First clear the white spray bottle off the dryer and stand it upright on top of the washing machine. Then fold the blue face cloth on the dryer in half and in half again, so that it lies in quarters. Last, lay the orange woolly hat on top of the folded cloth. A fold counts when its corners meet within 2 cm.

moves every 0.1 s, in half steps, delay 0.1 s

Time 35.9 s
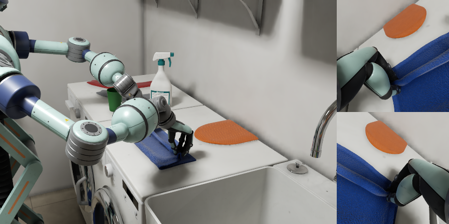C522 R516657548500600500588500547000t514534625i522549625m507549626r488547622e450607464 L489657601500600501412500453002t515474623i520457623m505457624r488453622e406588644

R502498501t503522491i498491496m498496496r499506500 L502498501t500496499i500497501m499494501r499495501
Rt501505498i499506500m498508500r499517502 Lt500498500i501484503m499483502r499487501
Rt501492500i500516501m498518500r500517500 Lt500500501i501478503m499479502r500484500
Rt501489500i500517499m499517500 Lt500502501i500481501m500485500r500482501
Rt500488501i500515499m499512500r501507498 Li500488500m500490500r501490499
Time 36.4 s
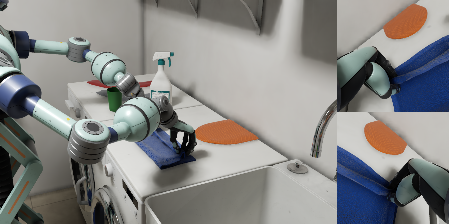C522 R517657549500600500588500547014t515532624i521560626m505561626r487563623e450607464 L490657602500600500412500453019t515473624i521440626m504439626r487439622e407588644

Rt500495500i500506499r500505499
Rt500499500i500501500m500501500
Rt500501500
hold
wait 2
R511498505 L510498507
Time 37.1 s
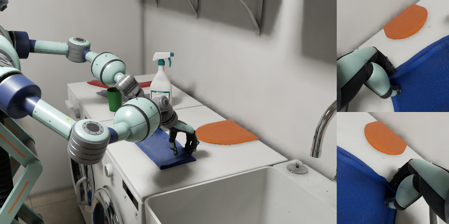C522 R517657549500600500588500547029t515525624i521569625m504569625r487569621e450607464 L490657602500600500412500453028t515475624i521432626m504432625r488432621e407589644

R525498514 L523498513
R530494516 L528494515
R526488514t500498500i500502500m500502500r500502500 L526482516
R512482503500500500500t500495500i500505500m500505500r500506500 L509446515
R495478496t500491500i500508500m500508500r500509500 L488414516t500501500i500499500m500498500r500498500e497460516
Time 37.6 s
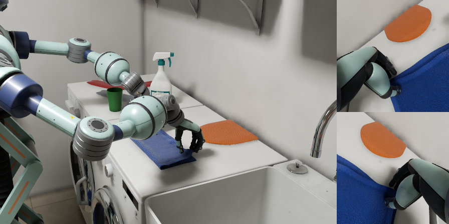C522 R523656552500600500588500547031t515524624i521570625m504570625r487570621e453607470 L496655606500600500412500453028t515475624i521432626m504432625r488432621e407587643

R488478488500504500500t500491500i500508500m500509500r500509500 L462412535t500505500i500495500m500495500r500495500e483456543
R485478489500508500500m500506500 L443430553500502500500t500508500i500492500m500492500r500492500e464468565
R489480491500520500500i500503500 L431448568499504502500t500510500i500490500m500490500r500490500e453476573
R491480491502530501500 L429456573499504502500t500511500i500489500m500489500r500489500e443480575
R489482491501536503500e507506523 L428460575499504502500t500511500i500489500m500489500r500489500e439484571
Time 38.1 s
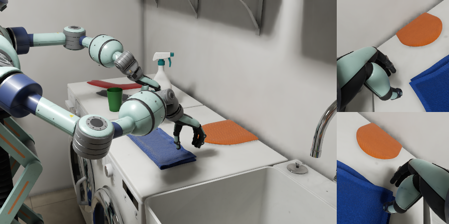C522 R521651550500600500592500538050t515514624i521579625m504579626r487580621e453605468 L484636618500600500411500455047t515484624i521422626m504422625r488421621e396576661

R488480488501536503500e511506529 L427462572499504502500t500510500i500491500m500491500r500491500e434486567
R488478488501536503500 L427458572500504500500r500494500e430486562
R487478490501536503500 L427458572502504501500e428486555
R489480491499536502500 L429458573502506501500e424486551
R489484491499536502500 L430464571e422492545
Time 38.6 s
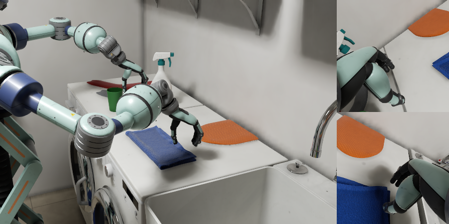C522 R519646547498600502600502506050t515514624i521579625m504579626r487580621e454605471 L466626637501600500409501458069t515496624i521411626m504411625r488410621e374570679

R491478491501536503500 L439462565499504502500e434492533
R489480491501536503500 L448470551e447496524
R489480491501536503500 L461476537500502500500e465500515
R490480489501536503500e516490538 L470484526e479502508
R490480489501536503500e519480535 L485492513
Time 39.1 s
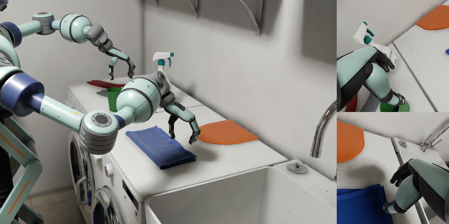C522 R517641545497600503596504473050t515514624i521579625m504579626r487580621e456604475 L453618651501600500408501461069t515496624i521411626m504411625r488410621e357568687

R489480491499536502500e520472533 L494498504
R489484491499536502500e517476534
R488488488501536503500e515478534
R490502489501536503500e514484533
R491514491501536503500e514488537
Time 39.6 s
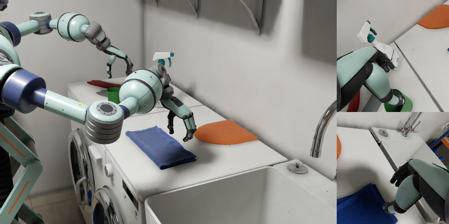C522 R514638542496600505582506443050t515514624i521579625m504579626r487580621e459598479 L452618652500600500408500461069t515496624i521411626m504411625r488410621e357568687

R493520497501536503500e513492543
R496520498501536503500e512492545
R496522498501536503500e513490548
R496522498501536503500e511492547
R496518498501534503500e510494546
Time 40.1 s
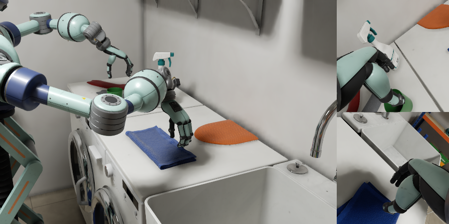C522 R514644542496600507558508419050t515514624i521579625m504579626r487580621e461595485 L452618652500600500408500461069t515496624i521411626m504411625r488410621e357568687

R496518498499528502500e509492544
R496516498500516500500e509490537
R496514498e505496527
R496510498e504498524
R496508498e504498524
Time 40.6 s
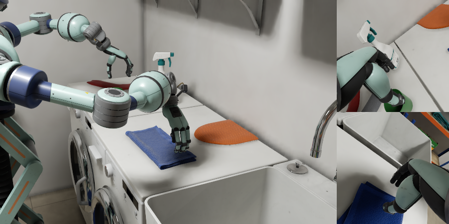C522 R514648542496600508544509411050t515514624i521579625m504579626r487580621e462593487 L452618652500600500408500461069t515496624i521411626m504411625r488410621e357568687

hold
hold
hold
hold
R498522495
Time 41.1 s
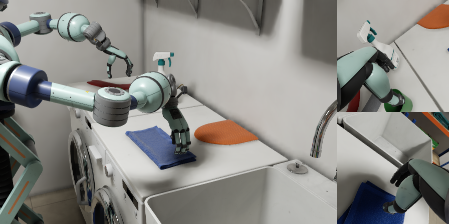C522 R514649542496600508544509411050t515514624i521579625m504579626r487580621e462592487 L452618652500600500408500461069t515496624i521411626m504411625r488410621e357568687

R499546493
R500554491
R499544493
R498532495
R497522497t500503500i500499500m500498500r500499500
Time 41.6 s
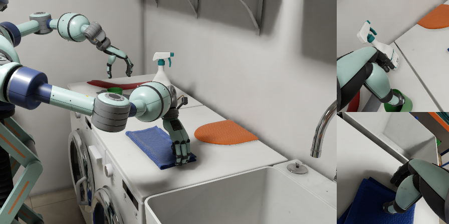C522 R515661540496600508544509411050t515514624i521579625m504579626r487580621e461597487 L452618652500600500408500461069t515496624i521411626m504411625r488410621e357568687

R496510500t500506500i500495500m500495500r500495500
R494504504502500501500m500495500
R493504506504500502500t500505500i500495500m500495500r500495500
R493504506t500505500i500496500m500495500r500495500
R493504506503500503500i500496500m500495500
